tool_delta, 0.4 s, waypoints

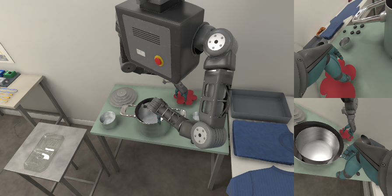R -8 955 745, -8 99 -13, 51 15 85, 57, tips 15 11 124, 21 83 126, 4 83 125, -12 83 121. L 145 1086 1040, 1 100 -1, -73 1 68, 43, tips 15 -7 125, 15 -86 126, 6 -44 74, -10 -40 66. Base. Camera 1171, -8 71 70, 99 11 0

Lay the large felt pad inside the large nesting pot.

R500500500500500500501t500500500i500500500m500499500r500500500 L500509532500500500501t500500500i500500500m500500500r500500499
